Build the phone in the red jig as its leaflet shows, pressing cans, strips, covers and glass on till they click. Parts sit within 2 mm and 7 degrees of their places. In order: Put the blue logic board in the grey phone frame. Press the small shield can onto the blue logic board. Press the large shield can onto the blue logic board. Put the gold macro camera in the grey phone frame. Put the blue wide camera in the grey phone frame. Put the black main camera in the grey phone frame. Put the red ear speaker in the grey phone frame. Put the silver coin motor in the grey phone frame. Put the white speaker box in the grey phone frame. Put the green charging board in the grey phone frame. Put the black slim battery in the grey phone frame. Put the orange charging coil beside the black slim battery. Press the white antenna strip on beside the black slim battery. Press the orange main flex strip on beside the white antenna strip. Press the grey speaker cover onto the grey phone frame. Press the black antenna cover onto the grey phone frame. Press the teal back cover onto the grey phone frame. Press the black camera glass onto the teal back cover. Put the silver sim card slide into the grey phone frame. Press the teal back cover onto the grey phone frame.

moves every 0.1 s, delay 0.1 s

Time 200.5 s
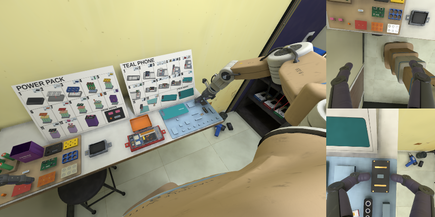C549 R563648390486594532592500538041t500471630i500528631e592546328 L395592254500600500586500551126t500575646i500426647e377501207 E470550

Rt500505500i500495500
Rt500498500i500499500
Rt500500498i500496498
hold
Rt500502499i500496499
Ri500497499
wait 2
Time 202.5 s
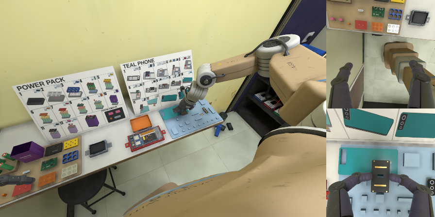C549 R525641362486594532592500538034t500474630i500524631e582543333 L395593254500600500586500551126t500575646i500426647e377501207 E470550

R450498462e446504507
R448498461
R448499462
R450501462499500499500
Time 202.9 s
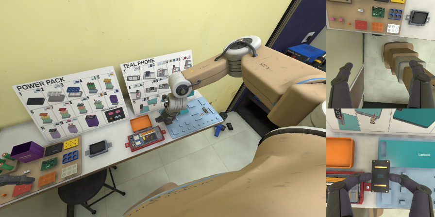C549 R503640345486594532592500538034t500474630i500524631e560545335 L395593254500600500586500551126t500575646i500426647e378501207 E470550

R449501462
R451502463
R454503465
R459504468
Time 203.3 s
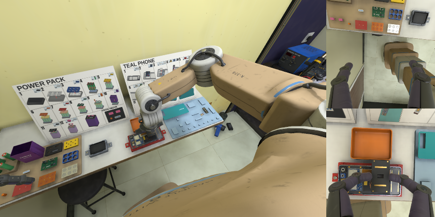C549 R481642329487594531592500538034t500474630i500524631e534549329 L396593254500600500586500551126t500575646i500426647e378501207 E470550

R471505477
R483506486
R493503494
hold
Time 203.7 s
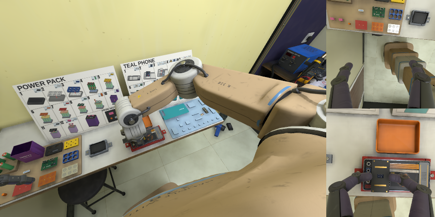C549 R470644321488594531592499538034t500474630i500524631e520553321 L396593254500600500586500551126t500575646i500426647e378501207 E470550

hold
R502499499
hold
R501500500
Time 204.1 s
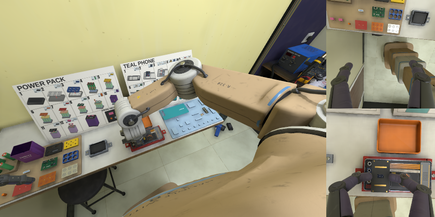C549 R469644320487594531592500538034t500474630i500524631e519553320 L396593254500600500586500551126t500575646i500426647e378501207 E470550

R501502500
R501503500
R501502500
R502501499
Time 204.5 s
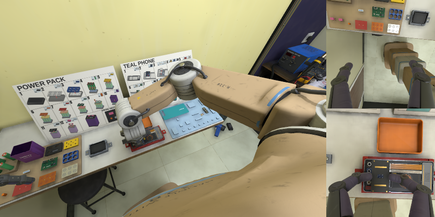C549 R469646321487594531592500538034t500474630i500524631e519554320 L396593254500600500586500551126t500575646i500426647e378501207 E470550

hold
hold
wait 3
R503499501
hold
